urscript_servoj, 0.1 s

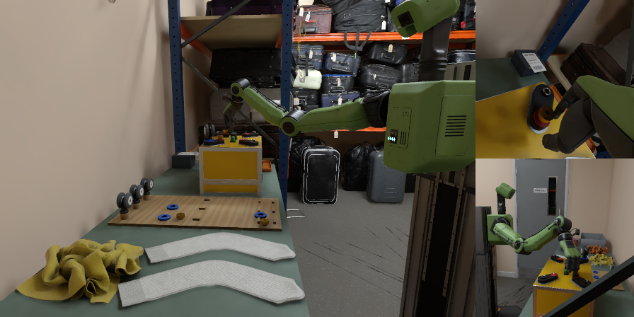R joints 64 51 56 -98 31, 506 -676 238, -3 -1 -100, 26 -96 0, 17, tips 15 25 125, 14 69 126, 6 44 74, -10 40 66. Torso joints 628. Base. Camera 704 724 391, -16 -97 -20, -99 17 0
servoj([1.1196, 0.8984, 0.9827, -1.7051, 0.5459])
rq_move(210)
set_thumb([0.015, 0.025, 0.125])
set_index([0.014, 0.069, 0.126])
set_middle([0.006, 0.044, 0.074])
set_ring([-0.010, 0.040, 0.066])
set_torso([0.628])
set_base([0.000, 0.000, 0.0000])

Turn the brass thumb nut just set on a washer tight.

servoj([1.2015, 0.9001, 0.8370, -1.5839, 0.4916])
rq_move(215)
set_index([0.015, 0.067, 0.125])
set_middle([0.006, 0.044, 0.073])
set_base([0.000, 0.000, 0.0005])
